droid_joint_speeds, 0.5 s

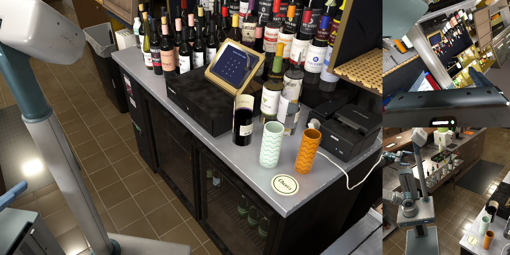R joints -99 -61 52 120 -34 71 -80, -145 72 457, 27 96 -10, -86 28 43, 110. Torso joints 558. Camera 294 -211 839, -18 75 -64, 98 19 -5

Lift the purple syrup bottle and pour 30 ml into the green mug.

[-0.51, -0.35, -0.52, 0.26, -0.20, 0.03, -0.17, 0.00, 0.000]
